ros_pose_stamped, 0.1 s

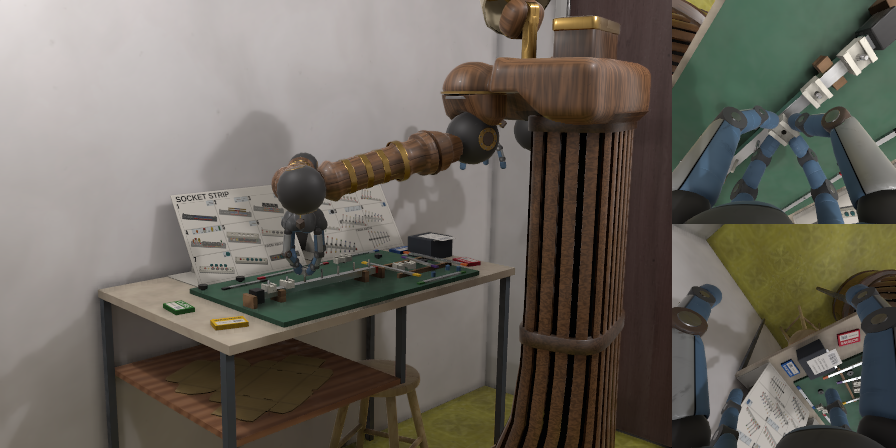R 450 -678 318, 0 0 -100, 0 100 0, 195, tips 0 -110 179, 109 0 179, 0 109 179, -109 0 179. L 565 260 92, 0 0 -100, 26 97 0, 23, tips 0 21 178, 23 0 178, 0 -21 177, -23 0 178. Base. Camera -612 1918 573, 53 -83 -17, -84 -54 0
right_pose: {position: {x: 0.4503, y: -0.6776, z: 0.3180}, orientation: {x: 0.000, y: -1.000, z: -0.001, w: 0.001}}
right_gripper: {position: 0.1954}
right_thumb: {thumb_x: 0.0000, thumb_y: -0.1096, thumb_z: 0.1789}
right_index: {index_x: 0.1094, index_y: 0.0000, index_z: 0.1790}
right_middle: {middle_x: 0.0000, middle_y: 0.1094, middle_z: 0.1790}
right_ring: {ring_x: -0.1094, ring_y: 0.0000, ring_z: 0.1790}
left_pose: {position: {x: 0.5648, y: 0.2599, z: 0.0921}, orientation: {x: -0.129, y: -0.992, z: -0.001, w: 0.001}}
left_gripper: {position: 0.0227}
left_thumb: {thumb_x: 0.0000, thumb_y: 0.0210, thumb_z: 0.1775}
left_index: {index_x: 0.0230, index_y: 0.0004, index_z: 0.1779}
left_middle: {middle_x: 0.0001, middle_y: -0.0213, middle_z: 0.1772}
left_ring: {ring_x: -0.0230, ring_y: 0.0003, ring_z: 0.1778}
base: {forward: 0.0000, left: 0.0000, turn_left: 0.000}

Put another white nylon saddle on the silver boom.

right_pose: {position: {x: 0.4504, y: -0.6777, z: 0.3178}, orientation: {x: 0.000, y: -1.000, z: -0.001, w: 0.000}}
left_pose: {position: {x: 0.5653, y: 0.2598, z: 0.0866}, orientation: {x: -0.130, y: -0.992, z: -0.001, w: 0.001}}
left_gripper: {position: 0.0082}
left_thumb: {thumb_x: 0.0000, thumb_y: 0.0131, thumb_z: 0.1735}
left_index: {index_x: 0.0070, index_y: 0.0014, index_z: 0.1699}
left_middle: {middle_x: 0.0001, middle_y: -0.0063, middle_z: 0.1692}
left_ring: {ring_x: -0.0070, ring_y: 0.0013, ring_z: 0.1698}
base: {forward: 0.0000, left: -0.0001, turn_left: 0.000}
